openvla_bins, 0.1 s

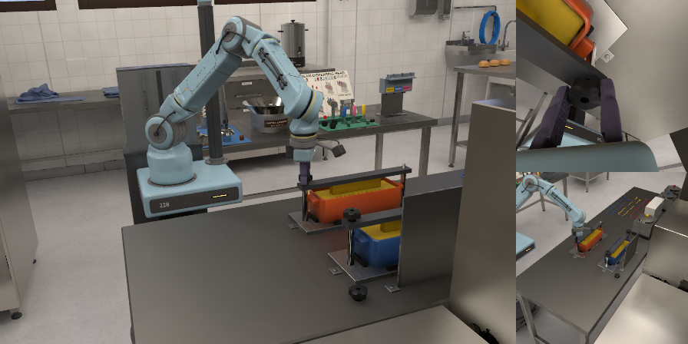R 118 19 1145, 4 94 33, -27 33 -91, 34. Base. Camera 533, -4 -94 -33

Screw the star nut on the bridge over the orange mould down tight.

126 128 129 130 169 142 0 128 128 128
